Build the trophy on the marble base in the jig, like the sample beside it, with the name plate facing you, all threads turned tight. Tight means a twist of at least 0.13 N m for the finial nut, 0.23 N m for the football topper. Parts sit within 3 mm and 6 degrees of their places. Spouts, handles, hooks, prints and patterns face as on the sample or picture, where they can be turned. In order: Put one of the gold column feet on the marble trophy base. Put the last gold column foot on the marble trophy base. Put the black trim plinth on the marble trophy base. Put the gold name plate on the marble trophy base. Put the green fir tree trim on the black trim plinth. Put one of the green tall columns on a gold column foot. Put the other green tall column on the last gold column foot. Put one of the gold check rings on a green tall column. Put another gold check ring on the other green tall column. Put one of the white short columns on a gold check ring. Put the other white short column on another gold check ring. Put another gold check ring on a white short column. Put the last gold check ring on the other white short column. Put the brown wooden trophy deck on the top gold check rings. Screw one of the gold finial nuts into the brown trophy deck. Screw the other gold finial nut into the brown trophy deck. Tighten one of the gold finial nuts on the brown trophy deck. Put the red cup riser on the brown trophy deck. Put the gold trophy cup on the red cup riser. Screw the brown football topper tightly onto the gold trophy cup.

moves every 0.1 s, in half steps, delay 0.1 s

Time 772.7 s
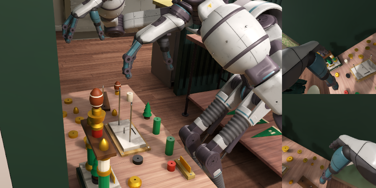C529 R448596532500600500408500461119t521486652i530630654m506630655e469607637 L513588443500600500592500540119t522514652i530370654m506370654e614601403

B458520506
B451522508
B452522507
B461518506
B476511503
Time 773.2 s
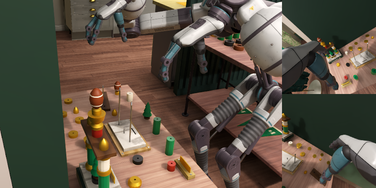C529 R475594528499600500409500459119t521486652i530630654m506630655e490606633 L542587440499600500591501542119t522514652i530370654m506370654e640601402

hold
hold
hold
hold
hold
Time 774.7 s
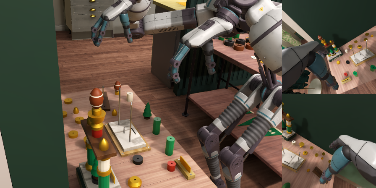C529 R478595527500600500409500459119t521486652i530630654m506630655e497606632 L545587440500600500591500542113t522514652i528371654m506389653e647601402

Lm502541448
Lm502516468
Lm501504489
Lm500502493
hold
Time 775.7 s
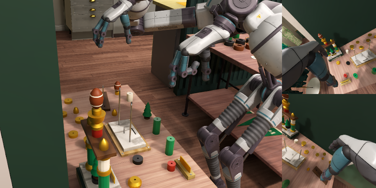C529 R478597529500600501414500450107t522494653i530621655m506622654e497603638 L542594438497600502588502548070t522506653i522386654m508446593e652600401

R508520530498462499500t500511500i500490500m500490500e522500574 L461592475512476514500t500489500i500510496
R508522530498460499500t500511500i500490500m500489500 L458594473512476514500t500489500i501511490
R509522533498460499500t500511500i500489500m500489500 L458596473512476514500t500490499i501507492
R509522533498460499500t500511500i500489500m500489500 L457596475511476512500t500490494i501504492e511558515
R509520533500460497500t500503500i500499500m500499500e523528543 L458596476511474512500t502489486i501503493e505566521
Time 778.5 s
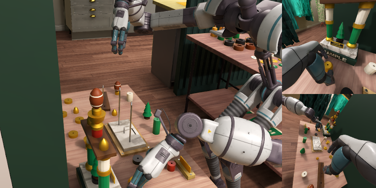C529 R484610549500600500481499402060t522518653i530599655m506598654e511610671 L506677417453587518535500594033t523479638i524405639m509446593e655647422

L500522500
L500512500
Lt499500501
Lt498500501i499500501
hold
Lt500498497i500502498
Lt501495496i501505496
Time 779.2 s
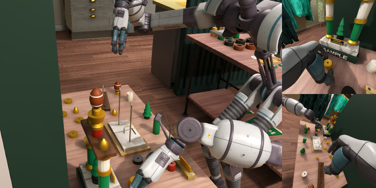C529 R484609549500600499481499402060t522518653i530599655m506598654e511610671 L506680417453586518535500594033t524479637i524405639m509446593e656648423

hold
Li501504499
Lt499498499i500505500
Lt499500500i500501500
Lt500499501i500502499m500500499
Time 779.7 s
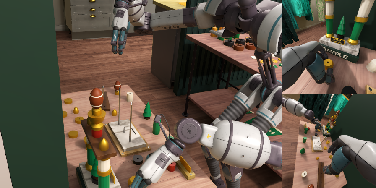C529 R484609549500600500481499402060t522518653i530599655m506598654e511610671 L506681416453587518535500594025t524474633i525411635m509446593e656648423

Lt501495501i501505498m500500496
L500498500t501492500i502509497
L498482499500506500500m500500496
L497462500500512500500t500490496i501510498m500500496
L495444514500522500500m500500496
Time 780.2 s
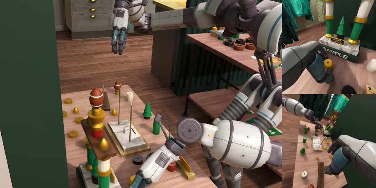C529 R484610549500600500481499402060t522518653i530599655m506598654e511610671 L506680417454587518536500593023t525473635i526413634m509446589e656648422

L492436529500530500500t500493497i500507499m500500496
L489432544500536500500t501494497i501506498m500500496e496456471
L487430550502538501500t501493498i501507498m500500496
L486432551502540501500t501492497i501508497m500500496
L486432551502540501500t500491497i501509497m500499497
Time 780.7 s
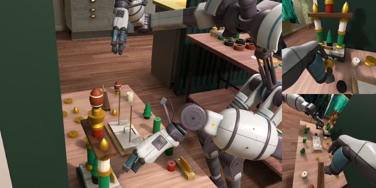C529 R484610549500600500481499402060t522518653i530599655m506598654e511610671 L504664425460587529559500581023t525473634i525413635m509446582e655638416

L486432551500540500500t501490497i502510497
L485430553502540501500m500499499
L484430555502540501500
L484430555502540501500i501510496
L484432555501540498500
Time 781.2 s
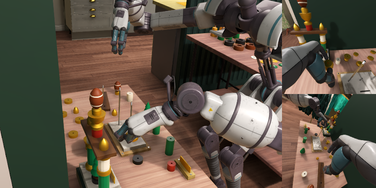C529 R484610549500600500481500402060t522518653i530599655m506598654e510610670 L501647439472587541583501556023t525472634i526413636m509444579e648631412

L485434553501540498500
L484436550502538501500
L484440547502534501500
L488452535503526500500e456482501
L492466526501518498500t500492497i501508497
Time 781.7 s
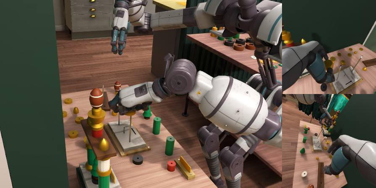C529 R484610549500600500481500402060t522518653i530599655m506598654e510610670 L497630453487587548597500525023t525473634i525414636m509444579e635627412

L496484512500510500500t500493497
Lt500496498i501504498m500500499
hold
Li501505498
hold
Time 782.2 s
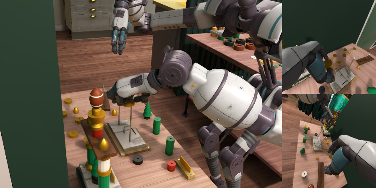C529 R484610549500600500481499402060t522518653i530599655m506598654e511610671 L497626456492587549599500516023t525472634i525413635m509444578e631625412

hold
L507502515
L511504530
L514508539
L514508536
L509510526
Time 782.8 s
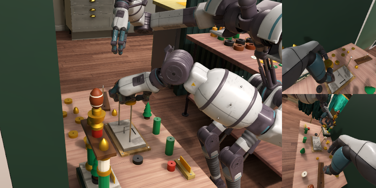C529 R484610549500600500481499402060t522518653i530599655m506598654e511610671 L498627461492587549599500516023t525472634i525413635m509444578e631626412

L505510513
L501514506
L500514500
L500510500
hold
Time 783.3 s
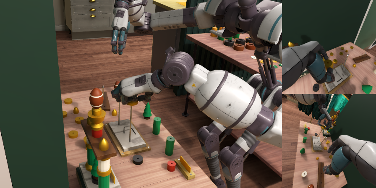C529 R484610549500600500481499402060t522518653i530599655m506598654e511610671 L499630465492587549599500516023t525472634i525413635m509444578e633628413

hold
hold
L500522500
L500546500
L500566500
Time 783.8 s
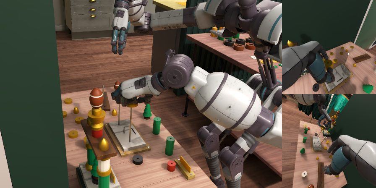C529 R484609549500600499481499402060t522518653i530599655m506598654e511610671 L500633465492587549599500516023t525472634i525413635m509444578e633628413

L500568500
L502574501
L502574501
L500574500
L500572500e516520509
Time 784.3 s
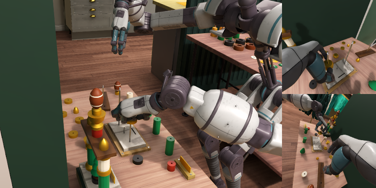C529 R484610549500600499481499402060t522518653i530599655m506598654e511610671 L500651465492587549599500516023t525472634i525413635m509444578e638635416

L500574500
L501572498
L502566501
L500556500
L500542500
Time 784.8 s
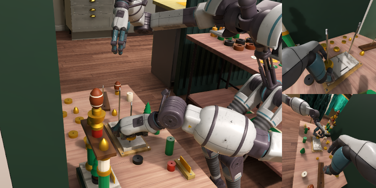C529 R484610549500600499481499402060t522518653i530599655m506598654e511610671 L500669465492587549599500516023t525472634i525413635m509444578e641641419

L500528500
L500512500
hold
Lt499495498i500506498m500500501
Lt499496499i500505499
Lt500497499i501504499
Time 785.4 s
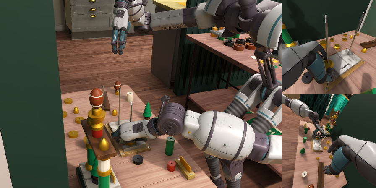C529 R484609549500600499481499402060t522518653i530599655m506598654e511610671 L500674465492587549599500516023t525472634i525413635m509444579e642643420

Lt500499500i500502500m500500499
L500500500t500501500i500499500m500500499
hold
Lt500502500i500498500
L500498500
L500494500t500503500i500496500
L500476500500502500500t498505504i498494504m500501504
L500454500500506500500t499504504m500502508
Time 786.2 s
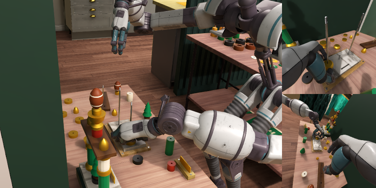C529 R484610549500600500481499402060t522518653i530599655m506598654e511610671 L500673465492587549599500516028t525475634i525409635m509444578e642643420

L498426499500512500500i499497503m500502509
L498406499500516500500t499501501m500501509
L498394499500520500500t499500500m500499507e466456479
L497390500500522500500e459454481
L496388499501522498500e454456485
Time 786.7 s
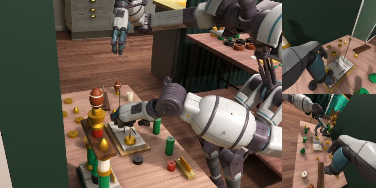C529 R484610549500600500481499402060t522518653i530599655m506598654e510610671 L500652465498587549600500504033t523479638i524405639m509446591e637636416

L494390501501522498500m500500501e451458490
L490398503500520500500
L483410507500520500500
L470434515501522498500
L455458522501522498500
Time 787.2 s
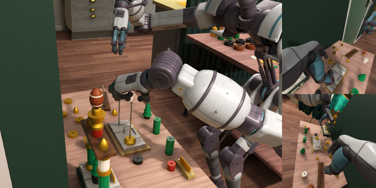C529 R484609549500600500481500402060t522518653i530599655m506598654e511610671 L498626466507587549599500485033t523479638i524405639m509446592e624626414

L440486534500520500500
L428506540500520500500
L419526546500520500500
L413538547500520500500
L420552544499520502500
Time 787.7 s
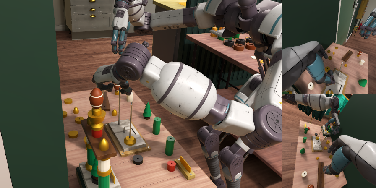C529 R484609549500600500481500402060t522518653i530599655m506598654e511610671 L481626475517586547594499467033t523479638i524405639m509446592e601624423

L432562538499520502500
L448574529499520502500e446508545
L461582521499520502500
L476588510499518502500
L488588506499516502500
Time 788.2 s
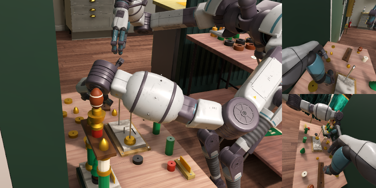C529 R484610549500600500481500402060t522518653i530599655m506598654e510610670 L467643483526586543586500449033t523479638i524405639m509446592e583625436

L496572502499512502500
L499550502499510502500
L500526500
L500510500
hold
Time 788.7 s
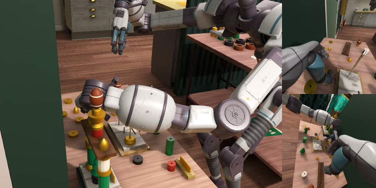C529 R484610549500600500481499402060t522518653i530599655m506598654e510610670 L466657484529587541581500442033t523479638i524405639m509446592e580630442

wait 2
L500516500
L500534500
L502552501
L499556502e504516508
L500560500e504516508
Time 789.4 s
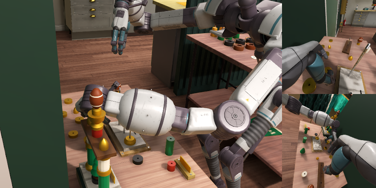C529 R484610549500600500481499402060t522518653i530599655m506598654e511610671 L466663484529587541581500442033t523479638i524405639m509446592e581632443

L500560500
L500556500
L500548500
L501536498
L500526500
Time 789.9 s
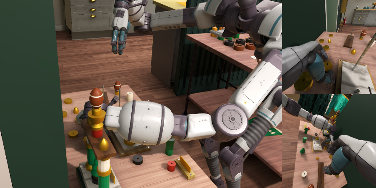C529 R484610549500600500481499402060t522518653i530599655m506598654e510610671 L466678484529587541581500442033t523479638i524405639m509446592e581637446

L500512500
L500512500
hold
hold
Lt500498497i500501497
Lt500495496i501505496
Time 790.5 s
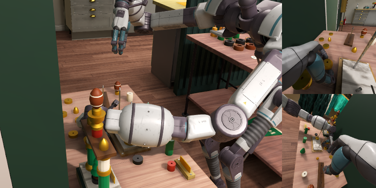C529 R484609549500600499481499402060t522518653i530599655m506598654e511610671 L466680484529587541581500442033t524479637i524405639m509446592e581637447

hold
Lt499496499i500505499
Li500505500
Lt499503502i499500500
Lt499499501i500503499m500500499
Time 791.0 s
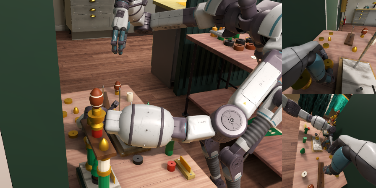C529 R484609549500600499481499402060t522518653i530599655m506598654e511610671 L466681484529587541581500442025t525474634i525411635m509446592e581638447

Lt500495500i501506498m500500496
L500500500t500492499i501509497
L500480500500494500500m500500496
L500456500500488500500t500489496i501510497m500500496
L503428500500478500500t500491496i501508498m500500496
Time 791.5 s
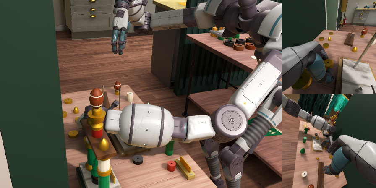C529 R484610549500600500481499402060t522518653i530599655m506598654e511610671 L466680484529587541582500443024t524473634i525413634m509446588e582638447

L506412499502470501500t501494497i501505499m500500496e540490453
L506402499502464501500t501495498m500500496
L504400498502460501500i501506499m500500496
L504400501501460498500t500494498i501508498m500500496
L510404500501462498500t500493498i501509498m500499497
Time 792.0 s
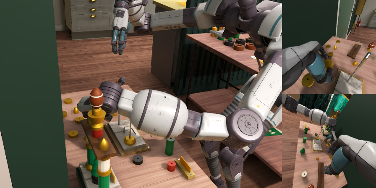C529 R484609549500600499481499402060t522518653i530599655m506598654e510610671 L466658484516587547594500467023t525472633i525412635m509446582e591635436

L520408502502462501500t500492498i501510497
L535416502502460501500t501491497i502511496m500499499
L551424504503460500500
L564430506501462498500
L576440507501462498500i501510497e560482459
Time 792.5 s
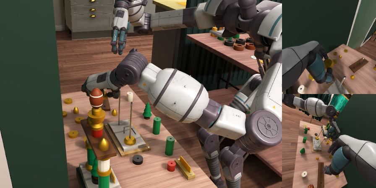C529 R484610549500600499481499402060t522518653i530599655m506598654e510610671 L472635484499587550600500502023t525472633i526413635m509444579e602631426

L580446507500464500500
L573464507501466498500
L557484506501470498500
L532508503501476498500
L515520503500484497500
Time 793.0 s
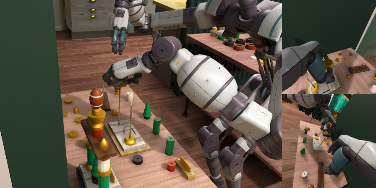C529 R484609549500600499481499402060t522518653i530599655m506598654e511610671 L490623485482586547594501534023t525472634i525413635m509444579e616628418

L503520502500492497500
Lt500494498i501507498
Lt500496499i501505499
hold
hold
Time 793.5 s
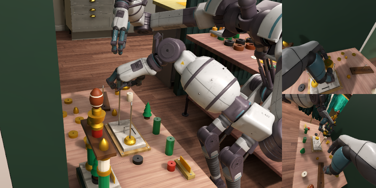C529 R484610549500600499481499402060t522518653i530599655m506598654e510610671 L491626485479587546591500541024t525472634i525412635m509444579e617630419

L492504511
L484510523
L480512532
L480512528
L486512520
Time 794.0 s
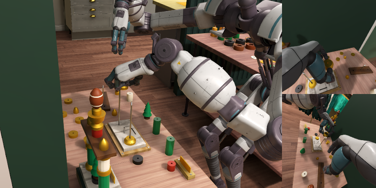C529 R484610549500600500481500402060t522518653i530599655m506598654e510610670 L489628489480587546591500541023t525472634i525413636m509444579e614632421

L493514510
L498516503
L500514500
L500510500
hold
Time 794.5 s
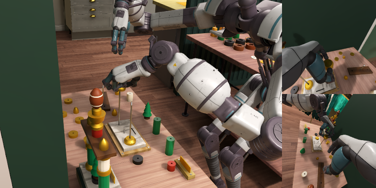C529 R484609549500600500481499402060t522518653i530599655m506598654e510610670 L487631492480587545591500541023t525473634i525413635m509444579e612634423

hold
hold
L500522500
L500546500e519514501
L501566498
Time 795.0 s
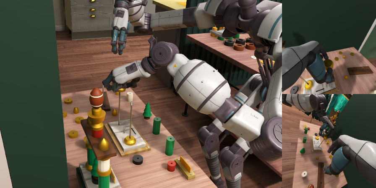C529 R484609549500600499481499402060t522518653i530599655m506598654e510610671 L487633492479587545591500541023t525473634i525413635m509444579e613635423

L501568498
L503574500t500494498i500506498
L502574501i501507498
L502574501t501492497i501508497
L502574501e524526507
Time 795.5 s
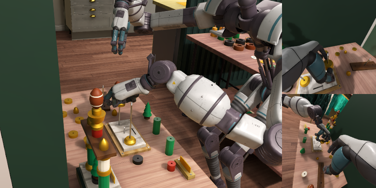C529 R484610549500600499481499402060t522518653i530599655m506598654e511610671 L487651492480587546591500541023t525472634i525413635m509444579e619641425

L501572498t501490497i501510497e524524507
L501572498t500492497i501509497e522524510
L500566500t500491497i501510497e519524511
L502558501t500494498i501507498e515520510
L502542501t500496498i501504498e511516508
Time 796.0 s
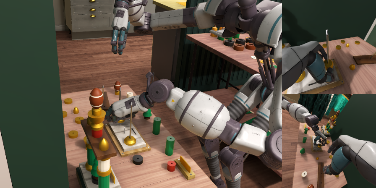C529 R484609549500600499481499402060t522518653i530599655m506598654e510610671 L487669492480587545591500541023t525472634i525413635m509444579e624648428

L500528500e508510506
L500514500t500495498i501505498
Li501507498
Lt499494498i501508498
Lt499493498i501509498
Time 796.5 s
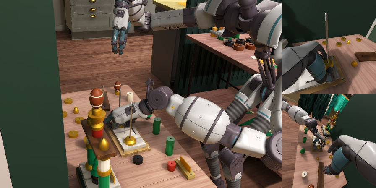C529 R484609549500600499481499402060t522518653i530599655m506598654e510610671 L487675492480587545591500541023t526472633i525412635m509444579e626650429

Lt499492498i501510498
Rt500496501i500504501m500502501
Rt500487502i501512502m501510502
Rt500477500i503523500m502521501 Li501510497
Rt500475498i503522499m503527499
Rt500481497m502522498
Ri501509498
